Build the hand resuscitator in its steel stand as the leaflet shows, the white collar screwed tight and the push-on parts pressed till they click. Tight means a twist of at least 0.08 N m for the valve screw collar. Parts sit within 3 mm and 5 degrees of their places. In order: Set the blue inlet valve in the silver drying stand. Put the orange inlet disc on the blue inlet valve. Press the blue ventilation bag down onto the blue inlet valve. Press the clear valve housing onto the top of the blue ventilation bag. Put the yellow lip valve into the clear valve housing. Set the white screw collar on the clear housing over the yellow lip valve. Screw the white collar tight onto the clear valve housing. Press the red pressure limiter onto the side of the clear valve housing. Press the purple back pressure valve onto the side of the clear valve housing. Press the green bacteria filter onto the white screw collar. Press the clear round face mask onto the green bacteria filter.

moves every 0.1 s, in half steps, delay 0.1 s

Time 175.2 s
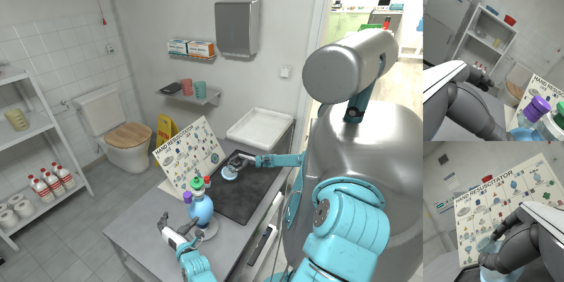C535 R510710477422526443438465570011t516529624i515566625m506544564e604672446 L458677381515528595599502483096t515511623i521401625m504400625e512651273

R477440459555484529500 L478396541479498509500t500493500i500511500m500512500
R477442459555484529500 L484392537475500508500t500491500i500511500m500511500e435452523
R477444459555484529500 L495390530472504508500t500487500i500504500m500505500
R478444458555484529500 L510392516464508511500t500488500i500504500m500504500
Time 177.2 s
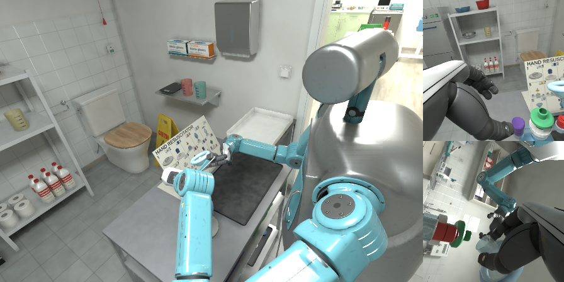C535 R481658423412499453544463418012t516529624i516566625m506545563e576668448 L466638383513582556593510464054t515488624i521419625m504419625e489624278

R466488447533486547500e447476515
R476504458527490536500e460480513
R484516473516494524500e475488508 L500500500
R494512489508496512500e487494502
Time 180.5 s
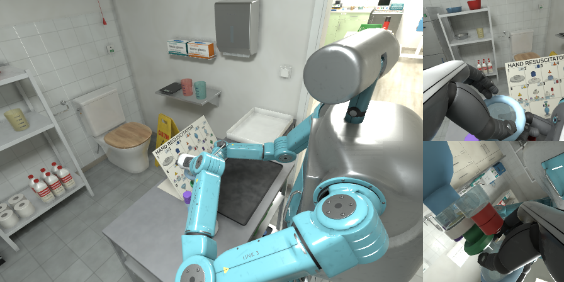C535 R474663412420482442559501419012t516528624i516565625m506545563e567664450 L473648411513581557592511463054t520488624i521419625m506419624e485634305

L500540503t492500501m498500502
Lt490500501m497500502
Lt489500500
L500538503t488500500e503506500
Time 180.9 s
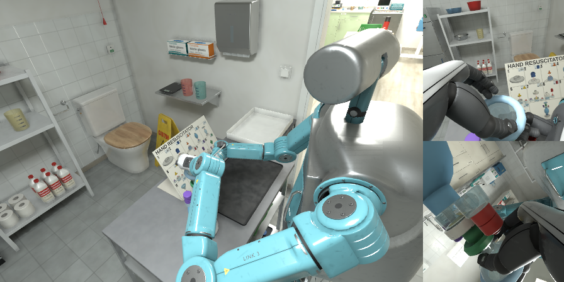C535 R475663412420482442559501419012t516528624i516565625m506545563e567664450 L473648411513581557592511463053t521487625i521419625m505419625e485634304

L502530501t487501499m497499502
L500518500t486501499m497499502
L500510500t486501499m497500502
L500502500t487501499
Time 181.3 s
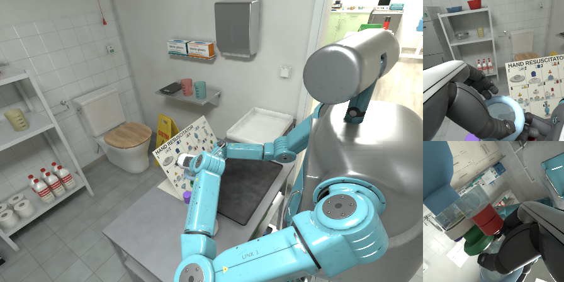C535 R474663412421482442559501419012t516528624i516566625m506545563e567664450 L473647411513582556592510463053t516487625i521419625m503418626e484633305

L500498500
L498492499
R500496503 L498480499t494502499m501500499
R502494501 L499466502t498502499m502500499
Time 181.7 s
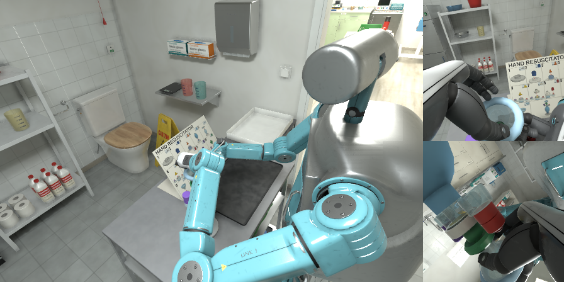C535 R474663412420482442559501419012t516529624i516566625m506545563e567664450 L473646411514582555593509464053t507487624i521419625m502418627e484632306

R503492500 L502462504t507500501m502500499
R503492500 L503468503t509499501
R500492500 L500482500
L500494500
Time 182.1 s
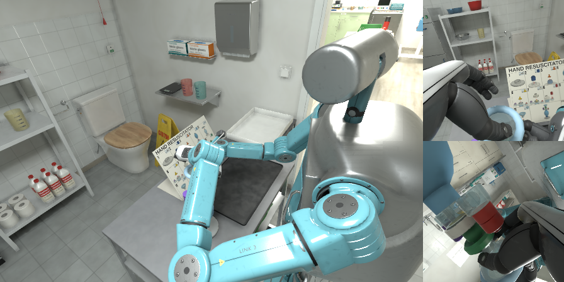C535 R475662412420482442559501419012t516529624i516566625m506545563e567664450 L473639411513582555593510463054t513488624i521419625m504419626e482629307

hold
Lt501500500
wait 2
R500504500 L496500480t500506500i500494500m500495500
R500510500t500508498i500492498 L492500464t500508500i500492500m500492500
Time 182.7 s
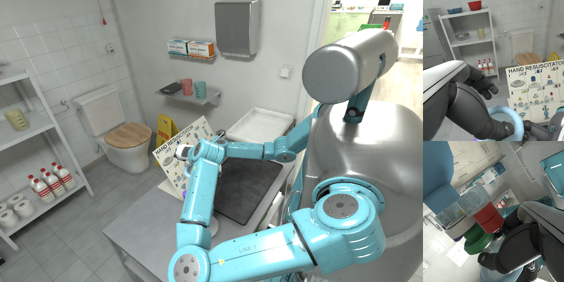C535 R474661412420482442559501419012t516529624i516566625m506545563e567664451 L473638411513582555593510463054t515488625i521419626m504418626e482629308

R501508498t500503499i500497499 L488502453i500493500
Rt500499500i500501500 L488502450e505492446
Rt500499500 L489500448e507488443
Rt500498500i501502500 L489500448
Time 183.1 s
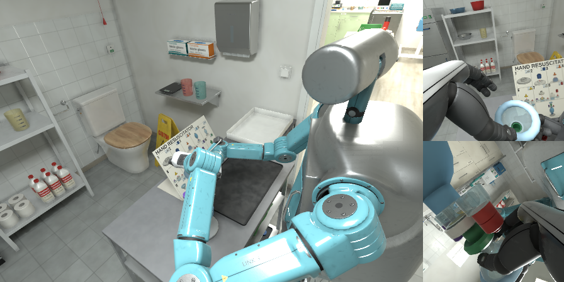C535 R474663412421482442559501419014t516527624i516568625m506545563e567664450 L470638400513582555593510463069t515495625i521411626m504411626e484627295

Rt499498500i500502500 L488500450
R502502501t500494500i500506500m500500502 L486500449
R515502510t499492500i499507500m500499506 L486500449
R531502522i499505500m500498507 L488500450
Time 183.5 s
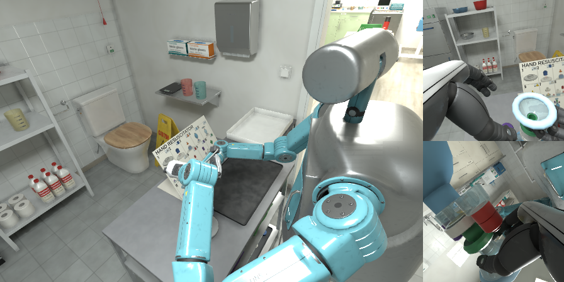C535 R476663413421482442559501419022t516522624i516573625m506544566e568664451 L467638388513582555593510463070t515495625i521411626m504411626e487625283

R548500533m500499507 L491500455
R557500541m500500505 L493500465
R561500545 L496500480
R561502545
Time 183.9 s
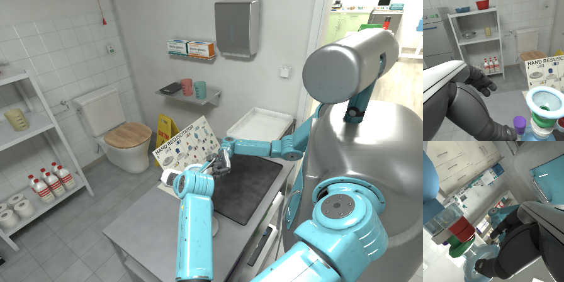C535 R485663420420482442559501419026t515518624i515575625m506543573e576665454 L466638381513582555593510463070t515495625i521411626m504411626e490624276

R560502544m500500501
R557500541
R546500532
R531500522
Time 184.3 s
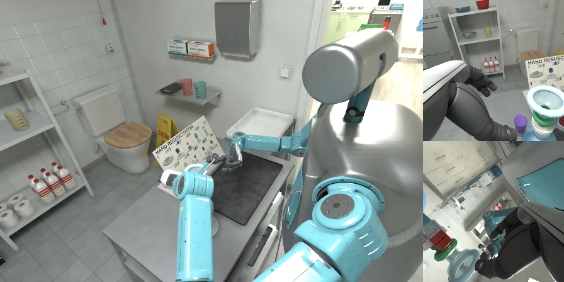C535 R499663430420482442559501419026t515518624i515575625m506543574e590665461 L466638381513582555593510463070t515495625i521411626m504411626e490624275

R515500510
R505500504
hold
hold
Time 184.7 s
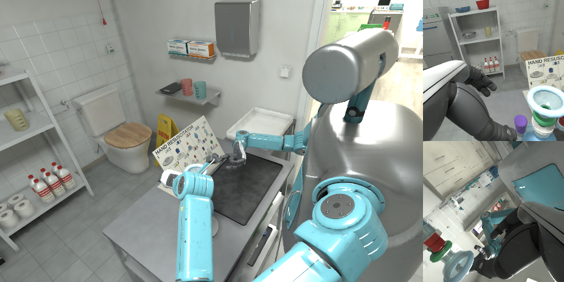C535 R501663431420482442559501419026t515518624i515575625m506543574e592665461 L466638381513582555593510463070t515495625i521411626m504411626e490624275

hold
hold
hold
hold
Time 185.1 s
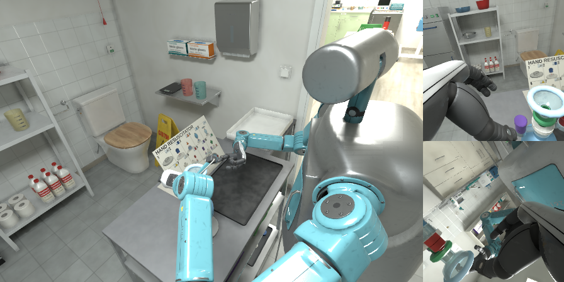C535 R501663431421482442559501419026t515518624i515575625m506543574e592665461 L466638381513582555593510463070t515495625i521411626m504411626e490624275

hold
hold
hold
hold
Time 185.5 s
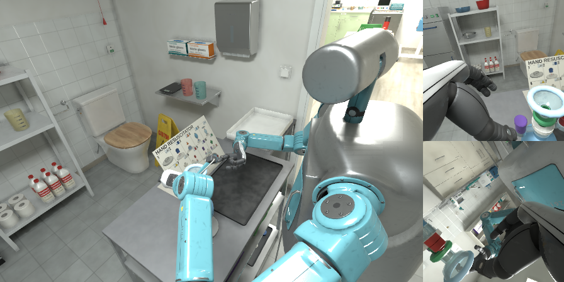C535 R501663431421482442559501419026t515518624i515575625m506543574e592665461 L466638381513582555593510463070t515495625i521411626m504411626e490624275

done
